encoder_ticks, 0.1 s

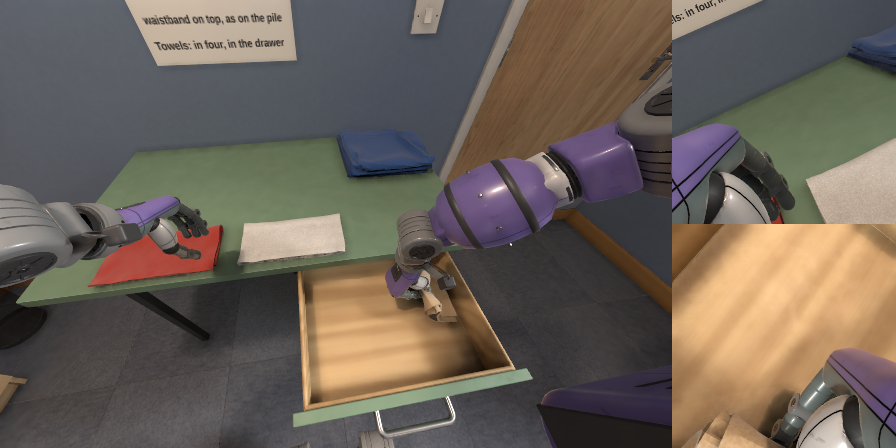R joints -51 139 39 114 -107 53 169, 384 -249 727, 0 -69 -72, 0 72 -69, 6, tips 14 29 126, 21 49 125, 3 50 125, -12 47 121. L joints 67 71 -39 137 48 -69 64, 463 202 917, 9 -21 -97, -100 0 -9, 33, tips 15 -23 124, 21 -70 125, 4 -71 125, -13 -71 122. Torso joints 369. Base. Head -9 49. Camera 182 -12 1245, 65 -10 -75, -15 -99 0
1468,3635,2495,3349,826,2653,3967,6,14,29,126,21,49,125,3,50,125,-12,47,121,2806,2857,1609,3605,2596,1268,2780,33,15,-23,124,21,-70,125,4,-71,125,-13,-71,122,369,0,0,2048,1949,2603

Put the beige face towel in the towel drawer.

1417,3647,2545,3326,813,2687,3975,0,17,57,116,20,38,120,4,43,122,-12,47,122,2807,2857,1610,3605,2596,1268,2780,33,15,-22,124,21,-71,125,4,-71,125,-13,-71,121,369,0,0,2048,1949,2603
